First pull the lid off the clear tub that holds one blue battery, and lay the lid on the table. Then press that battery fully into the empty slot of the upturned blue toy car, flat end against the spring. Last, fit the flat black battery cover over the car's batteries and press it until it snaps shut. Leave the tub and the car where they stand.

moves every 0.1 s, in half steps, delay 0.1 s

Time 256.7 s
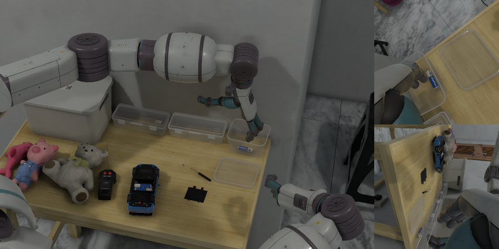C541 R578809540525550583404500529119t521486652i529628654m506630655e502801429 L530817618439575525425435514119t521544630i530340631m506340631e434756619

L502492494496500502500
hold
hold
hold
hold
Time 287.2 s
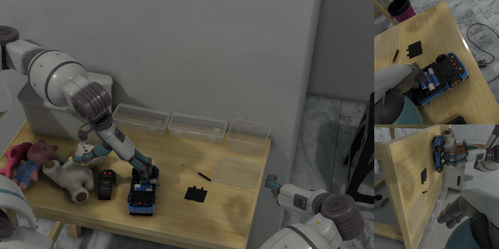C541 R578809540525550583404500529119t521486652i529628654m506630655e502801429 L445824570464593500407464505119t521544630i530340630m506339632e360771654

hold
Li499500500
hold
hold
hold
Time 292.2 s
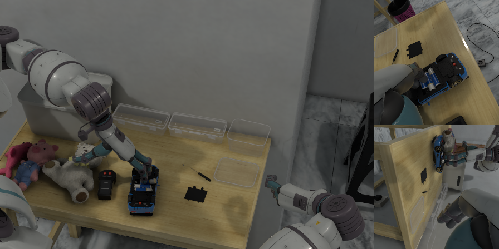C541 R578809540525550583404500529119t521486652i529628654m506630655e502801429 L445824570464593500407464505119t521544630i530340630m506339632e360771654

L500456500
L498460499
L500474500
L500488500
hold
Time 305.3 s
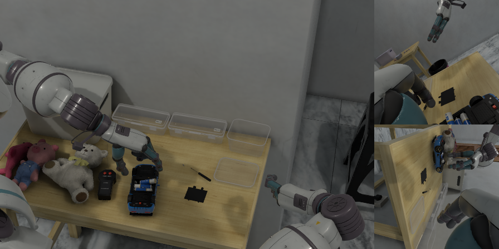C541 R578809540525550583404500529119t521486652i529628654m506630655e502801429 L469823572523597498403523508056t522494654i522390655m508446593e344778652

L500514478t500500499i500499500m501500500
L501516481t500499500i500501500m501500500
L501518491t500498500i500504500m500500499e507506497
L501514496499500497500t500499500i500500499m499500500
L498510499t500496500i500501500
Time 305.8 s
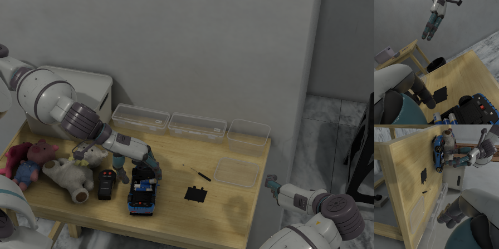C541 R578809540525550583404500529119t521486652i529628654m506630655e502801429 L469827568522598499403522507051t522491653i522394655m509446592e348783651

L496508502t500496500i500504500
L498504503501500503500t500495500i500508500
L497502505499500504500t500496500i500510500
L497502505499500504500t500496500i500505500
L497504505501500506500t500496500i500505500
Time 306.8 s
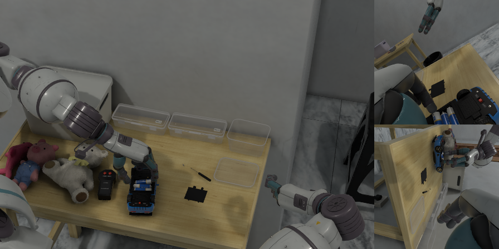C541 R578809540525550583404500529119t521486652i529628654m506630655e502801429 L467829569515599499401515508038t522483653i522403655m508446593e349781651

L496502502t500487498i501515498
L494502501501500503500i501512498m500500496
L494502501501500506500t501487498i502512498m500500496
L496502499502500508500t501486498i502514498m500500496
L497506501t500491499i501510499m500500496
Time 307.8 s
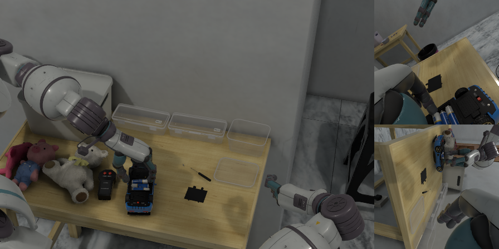C541 R578809540525550583404500529119t521486652i529628654m506630655e502801429 L466829569506600500400506508032t522478653i521406654m509445584e353780652

hold
L499514502501500506500m500500502
hold
hold
L497514501t500499500
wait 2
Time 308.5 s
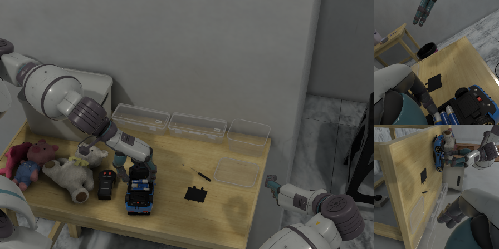C541 R578809540525550583404500529119t521486652i529628654m506630655e502801429 L466829569506600500400506508032t522478653i522406654m509445586e353780652

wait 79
L497508501i501503500
L497500501i500501500
L499492502t500501500i499500500
L500486500i500499500
L500482500
L500484500t500501500m500500503
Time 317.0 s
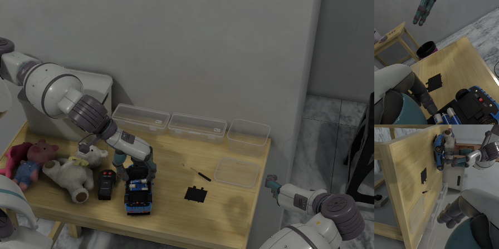C541 R578809540525550583404500529119t521486652i529628654m506630655e502801429 L465827570504600500400504508032t522479653i521406654m509445586e354779652

Li500499500m500500505
Lm500500505
hold
Lm500500502
hold
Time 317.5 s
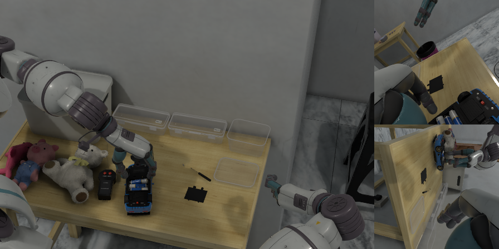C541 R578809540525550583404500529119t521486652i529628654m506630655e502801429 L465825570504600500400504508034t522479653i522405654m509446593e354778652

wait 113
L494500498498496489500t500501500i500499500
L488502496499494477500t500502500i500498500e454508500
L481504496499494473500
L483504496499494473500
L488512496498496482500
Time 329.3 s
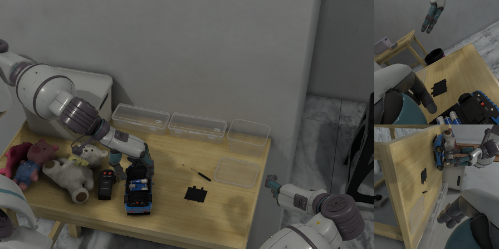C541 R578809540525550583404500529119t521486652i529628654m506630655e502801429 L464826569516599500401516504036t521481653i522403654m509446593e347780652

L494516498500498490500t500498500i500501500
L499514502
L500510500500500500500t500493500i500506500m500500498
L502506501t500498500i500502500m499500500
Lt500496500i500504500m500500501
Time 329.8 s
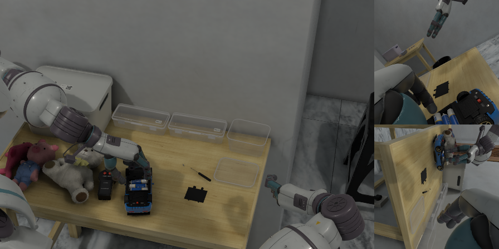C541 R578809540525550583404500529119t521486652i529628654m506630655e502801429 L463828569524597500403524502033t521478653i522405654m509446592e341783651

L500502500500498500500t500499500i500501500m500500501
L499502502499496502500t500496500i500505500m500500498
L499504502499494504500m500500496
L501506503500492507500t501495499i501506499
L502508501500490510500t501495499i501506499m500500496
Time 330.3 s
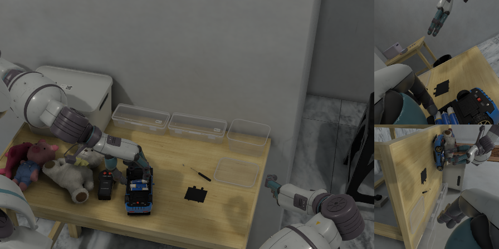C541 R578809540525550583404500529119t521486652i529628654m506630655e502801429 L463829569523597500403523500028t521475653i522408655m508446591e342783651

L503506502500490510500t500495500i500505500m500500497
L499506502t500496500
L494506501501496503500
L493508503499498504500t501495499i501505499m500500499
L494508501499498509500t500503500i500498500m500500503
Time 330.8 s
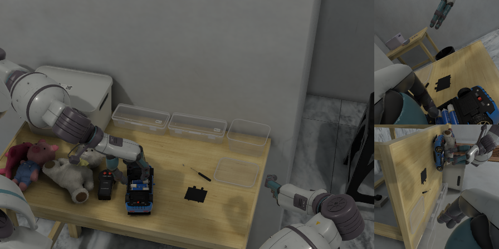C541 R578809540525550583404500529119t521486652i529628654m506630655e502801429 L462829569519598501402519494021t522470653i522412654m508446586e345784650

L498510503500498514500m500500503
L499512502500500517500t499505501i499495501
L501516503499500516500m500500503
L501518503500500514500i499497501e520494502
L499520502i499497501m500500503
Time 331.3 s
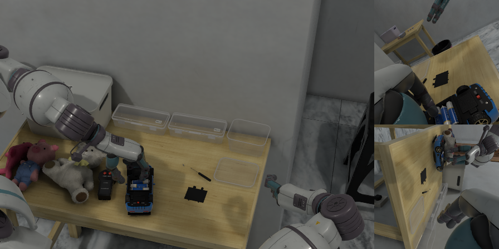C541 R578809540525550583404500529119t521486652i529628654m506630655e502801429 L461829569511599501401511493025t521474653i522411654m509446589e349783651

hold
hold
Li499497501
hold
hold
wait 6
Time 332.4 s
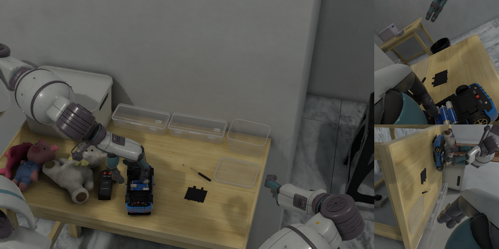C541 R578809540525550583404500529119t521486652i529628654m506630655e502801429 L461828569509600501401509494025t521474653i522410655m509446592e350782651

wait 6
Li499497502
hold
hold
hold
Li499496500
hold
hold
Li499496500
hold
Lm500500501
hold
hold
hold
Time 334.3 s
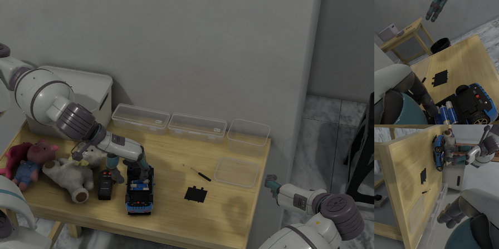C541 R578809540525550583404500529119t521486652i529628654m506630655e502801429 L461828569509600501401509494026t521474653i522410654m509446593e350782651

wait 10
Li499497500
hold
hold
hold
L501512503
L501504503
L502494504
L501484503i500498501
L500476500i500500501
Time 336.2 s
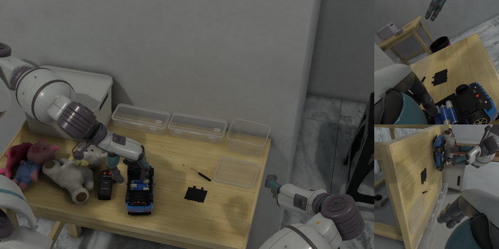C541 R578809540525550583404500529119t521486652i529628654m506630655e502801429 L461828569507600501400507493027t521474653i522408655m509446593e351782651

L499476497i500502500
L500484500i500503500
Li500502499
hold
hold
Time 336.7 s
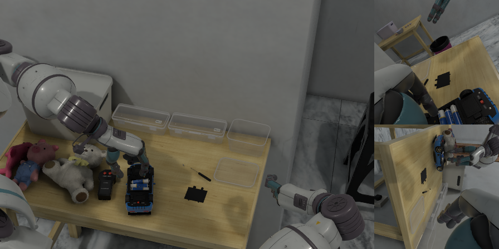C541 R578809540525550583404500529119t521486652i529628654m506630655e502801429 L461823570506600501400506493026t521474653i522409655m509446593e352780651

hold
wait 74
L506502499499502497500t500501500
L510504500500504493500t500502500i500498500
L512506501500506490500t500506500i499495500
L512506504501506488500t501502500i500499500
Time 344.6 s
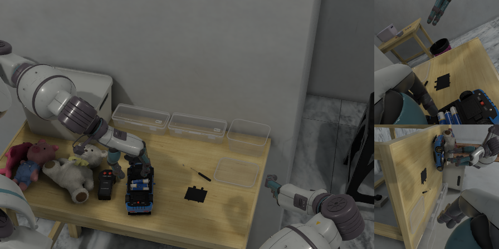C541 R578809540525550583404500529119t521486652i529628654m506630655e502801429 L462824569509600501401509495027t521475653i522409655m509446593e351781651

L511512502501506491500t501504500i500497500
L507516500500504493500t500505500i500495500
L506520499t500506500i500494500
L503520499t500501500i499500500e497502501
L500516500499500502500i500501500e502498501
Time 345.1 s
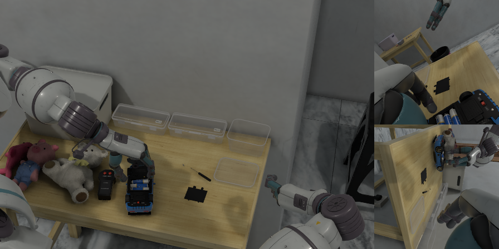C541 R578809540525550583404500529119t521486652i529628654m506630655e502801429 L465828570515599500401515499038t521482653i521402655m509446593e348783651

L499510502499500504500t500496500
Lt500496500i500503500
L497504501i500504500m500500499
L496504499500498500500t500495499i501507499m500500497
L496504499500496500500t500495499m500500496
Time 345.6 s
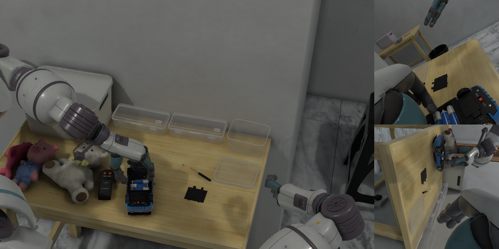C541 R578809540525550583404500529119t521486652i529628654m506630655e502801429 L464829570514599500401514499034t521479654i521403655m509446593e349782651

L497506501m500500496
L499504502501498503500t500495500i500504500m500500497
hold
Lt500496500i500503500m500500499
Lt500496499i500503500m500500499
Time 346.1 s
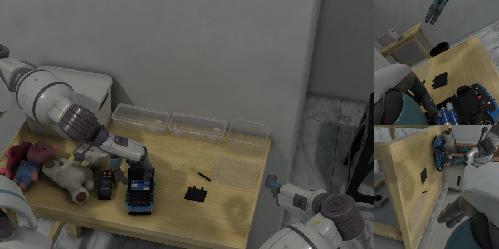C541 R578809540525550583404500529119t521486652i529628654m506630655e502801429 L464830570512599501401512497024t521473653i522411654m509446588e349783651

Lt500502500i500498501m500500503
Li499497501m500500503
Li499496501
L500502500m500500503
Li500498500
hold
Lm500499501
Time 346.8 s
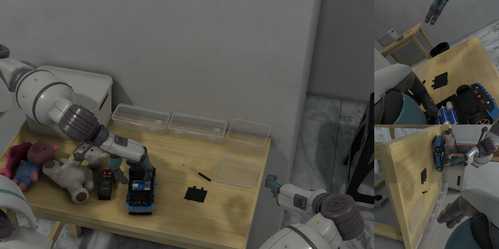C541 R578809540525550583404500529119t521486652i529628654m506630655e502801429 L464830570513599501401513497028t521475653i522408655m509446593e349783651

hold
hold
Li500501500
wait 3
Li499502500
hold
Li500502500
hold
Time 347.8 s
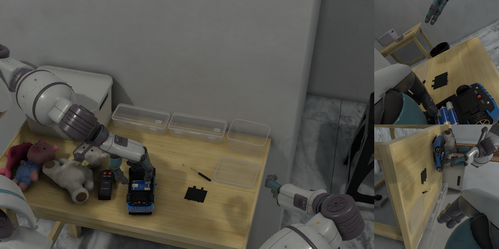C541 R578809540525550583404500529119t521486652i529628654m506630655e502801429 L464830570513599501401513497028t521475653i522408655m509446593e349783651

Li500502500
hold
hold
hold
Li500502499
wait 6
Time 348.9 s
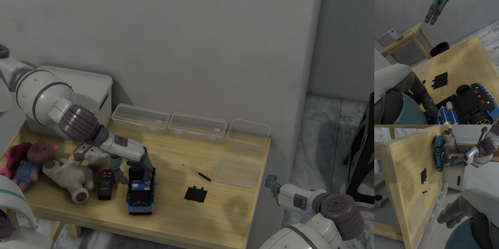C541 R578809540525550583404500529119t521486652i529628654m506630655e502801429 L464830570513599501401513497027t521475653i522410654m509445593e349783651

hold
Li499500501
hold
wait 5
Li500500499
hold
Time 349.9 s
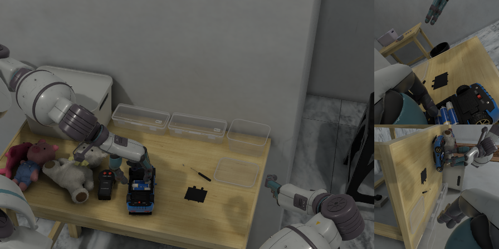C541 R578809540525550583404500529119t521486652i529628654m506630655e502801429 L464830570513599501401513497027t521475653i522410655m509445593e349783651

hold
hold
Li499499500
hold
hold
L500506500
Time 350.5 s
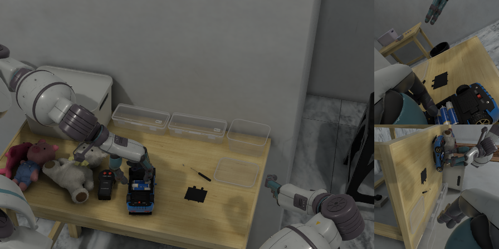C541 R578809540525550583404500529119t521486652i529628654m506630655e502801429 L464830570512599501401512497028t521475653i522409654m509445593e349783651

L500510500
hold
L500508500i499500501
L500502500i500501501
L500494500
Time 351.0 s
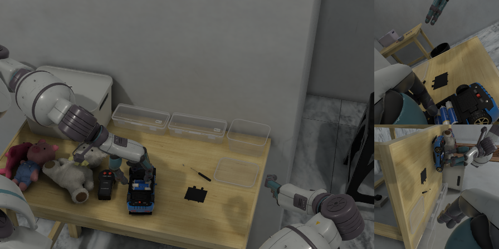C541 R578809540525550583404500529119t521486652i529628654m506630655e502801429 L464830570513599501401513497028t521475653i522408654m509445593e348783651

L497480501
L497468501
L497460501
L498460499
L500474500
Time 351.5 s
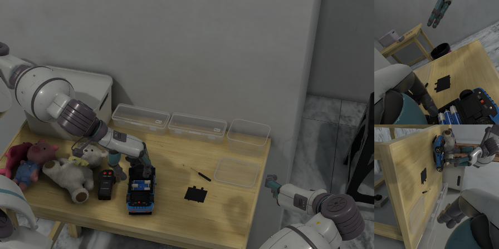C541 R578809540525550583404500529119t521486652i529628654m506630655e502801429 L463824570513599501401513497028t521475653i522409655m509445593e350780652

L500490500
hold
hold
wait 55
Le504484505
Le506470509
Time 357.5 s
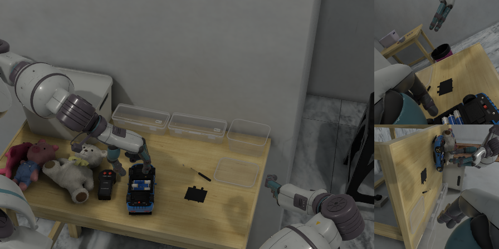C541 R578809540525550583404500529119t521486652i529628654m506630655e502801429 L463821570512599501401512497028t521475653i522409655m509445593e350780652

Le508464510
Le509464508
Le509462508
hold
Le505482503
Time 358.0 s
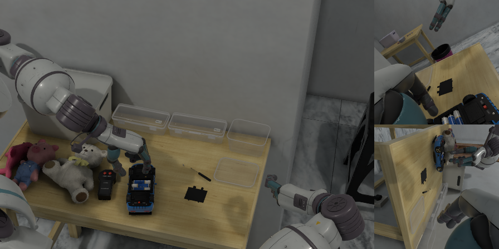C541 R578809540525550583404500529119t521486652i529628654m506630655e502801429 L463821570512599501401512496028t521475653i522409655m509445593e352771654

L500500500
hold
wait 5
Lt500501501i500498500m500500501
Lt500509502i501489502m499502512
Lt500522502i505477502m498486539
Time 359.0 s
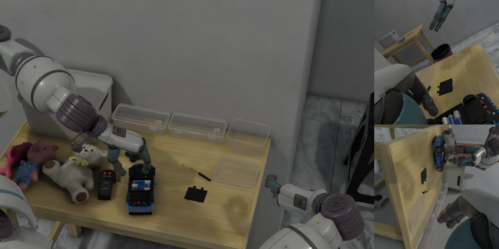C541 R578809540525550583404500529119t521486652i529628654m506630655e502801429 L463821570512599501401512497029t521476653i522408655m509446594e352769655

Lt501528500i509470499m498453556
Lt501528497m499428546
Li507485497m502439522
Lt500510497m503470504
Lt500504499i503495499m502488499
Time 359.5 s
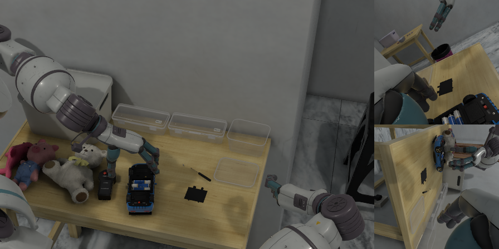C541 R578809540525550583404500529119t521486652i529628654m506630655e502801429 L463821570512599501401512497115t522511653i532373655m508376655e352769655

hold
Li500499500
hold
hold
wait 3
L528498498501506503500t500494501i500503501m500501500
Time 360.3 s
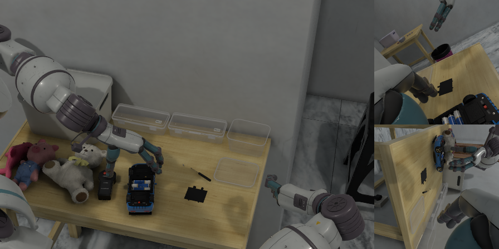C541 R578809540525550583404500529119t521486652i529628654m506630655e502801429 L463821570512599501401512497119t522514652i533370654m509370654e352769655

L555496494501512506500t500491501i500507501m500505500
L576494492500516507500t500489501i500510501m500508500
L582496494500518507500t499489500i500510500m500511500
L585494493501518506500t499489500i500510499m500511500e580488487
L583494492501518506500t500489500i500510500m500511500e578486486
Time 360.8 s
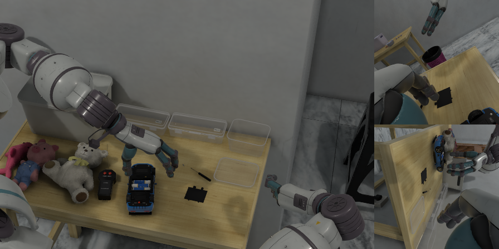C541 R578809540525550583404500529119t521486652i529628654m506630655e502801429 L477821569508600500401508507102t522501653i533381655m509378654e365769653

L584494490501518506500t500489500i500510500m500511500e577486483
L585498493501516506500t500489500i500510500m500511500
L582510494501516506500t500489500i500511500m500511500
L575524493499514504500t500491500i500511500m500511500
L561544493501510503500t500498500i500505500m500505500
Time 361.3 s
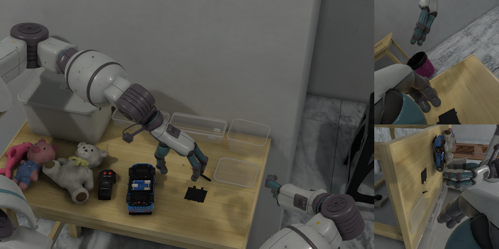C541 R578809540525550583404500529119t521486652i529628654m506630655e502801429 L498821567501600500403501522068t521485653i533397655m509395654e385766649

L548556494500506500500t500498500i500504500m500505500e536522479
L529556496500504500500t500501500m500501500
L516542499t501490499i500506499m500506499
L504524501t500499500i500501500m500502500
L500508500t500494500i500503500m500503500
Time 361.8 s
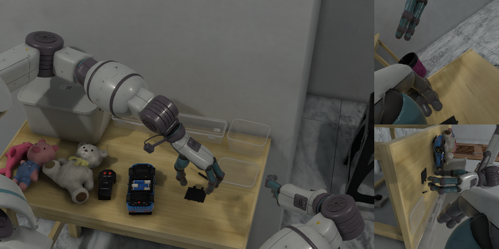C541 R578809540525550583404500529119t521486652i529628654m506630655e502801429 L509833565499600500404499528054t522479653i533406654m509403654e395771644

Lt499503501i500498501m500500501
Lt500502500
hold
hold
hold
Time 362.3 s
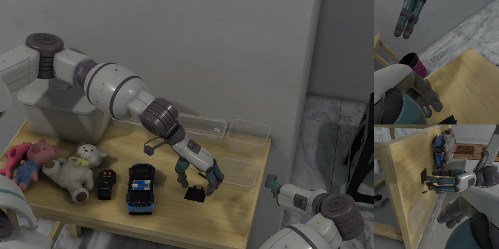C541 R578809540525550583404500529119t521486652i529628654m506630655e502801429 L509834565500600500404500528053t521478653i533406655m509405655e394772644

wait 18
L500512500
L500522500
L499524502
L499518502
L498512499
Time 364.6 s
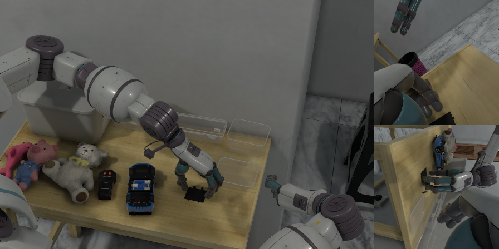C541 R578809540525550583404500529119t521486652i529628654m506630655e502801429 L509838566500600500404499528053t522479653i533406655m509405655e394774643

hold
hold
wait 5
L500504500
L500506500
L500508500
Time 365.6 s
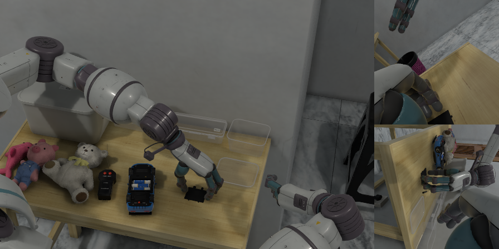C541 R578809540525550583404500529119t521486652i529628654m506630655e502801429 L509839565500600500404500528053t522479653i533406655m509405655e394774643

L500508500
L500500500
Li501499499
hold
hold
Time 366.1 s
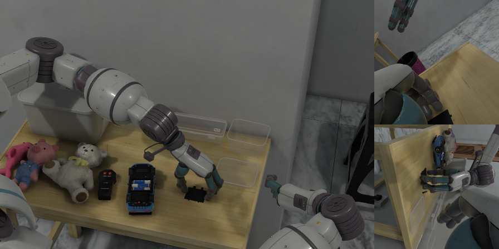C541 R578809540525550583404500529119t521486652i529628654m506630655e502801429 L509839565500600500404500528053t522479653i534405654m509405655e394775643

hold
hold
Li500500501
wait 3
L500504500
L501506498t500499501i500503500m500502500
Lt500495501i500506500m500506500
L500506500500498500500t500491500i500509500m500509500
Lt500488500i500511500m500511500
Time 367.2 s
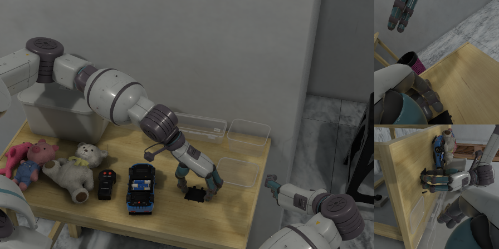C541 R578809540525550583404500529119t521486652i529628654m506630655e502801429 L509839565500600500404499528046t521478654i534411655m509411655e394775643

Lt500486500i500511500m500511500
Lt500487500m500511500
Lt500499499i500503500m500501499
Lt501490497i499503498m500504497
Lt501485496i499505498m500506496
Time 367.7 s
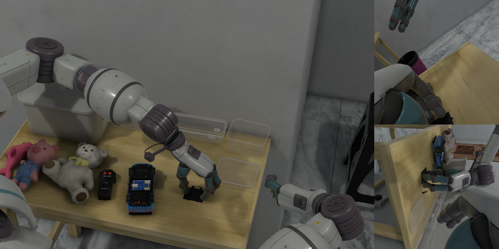C541 R578809540525550583404500529119t521486652i529628654m506630655e502801429 L509839565500600500404500527037t521475655i534419655m509416656e394775643

Lt502481496i499507498m500508497
hold
hold
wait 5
L502500501
L500490500
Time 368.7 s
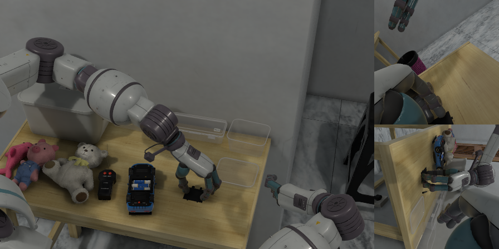C541 R578809540525550583404500529119t521486652i529628654m506630655e502801429 L509839565500600500404499527037t520475654i534419655m510415655e394775643

L500478500
L500466500
L500460500
L500462500
L500476500
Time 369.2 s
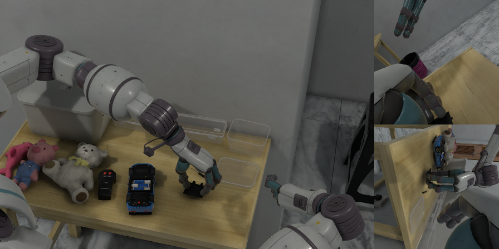C541 R578809540525550583404500529119t521486652i529628654m506630655e502801429 L509832565500600500404500527037t519474654i534419655m510415655e394772644

hold
hold
hold
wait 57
L500476500e502482504
L496450502e499468509
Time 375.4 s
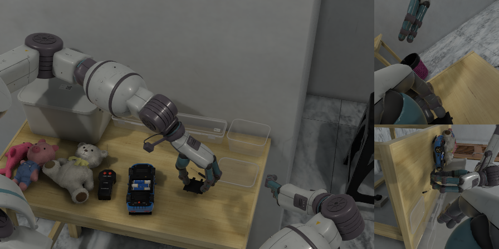C541 R578809540525550583404500529119t521486652i529628654m506630655e502801429 L509830565500600500404500527037t519474654i534419655m510415655e394771644

L474434506504494498500e484462516
L446440511508486498500
L420462520513480499500
L405488524516476499500
L398504524516474499500
